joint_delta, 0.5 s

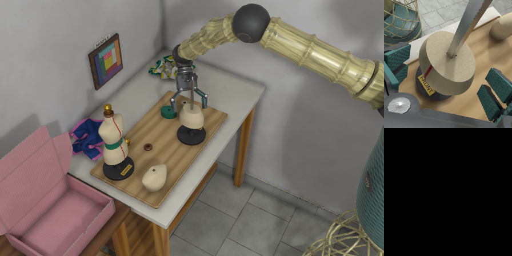R joints 112 15 -33 76 53 -88 15, 728 -495 137, -16 69 -71, 97 23 0, 112. Torso joints 714. Base. Camera 695 712 1276, 1 -70 -72, -100 -3 1

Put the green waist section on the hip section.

R535538471512605534622482 T499 B500500500
